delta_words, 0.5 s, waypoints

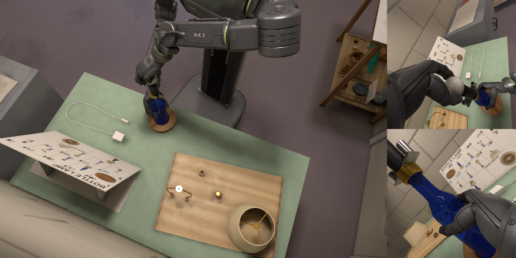R -112 994 502, 68 3 -74, -74 -1 -68, 46, tips 13 8 105, 18 66 105, 3 66 106, -10 68 102, -23 76 91. L -128 784 513, 4 100 -1, 92 -4 39, 37, tips 13 -12 104, 20 -62 105, 5 -61 105, -9 -36 47, -18 -35 42. Base. Camera 1126, 2 92 39, 100 -2 0

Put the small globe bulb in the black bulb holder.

R left 1 tipaway 0 close 15t498529496i500484498m500490498r500493499l500500500 L left 2 down 1 tipaway 2 cw 64 close 15t501481496i499509498m500508498r500500500l501501501
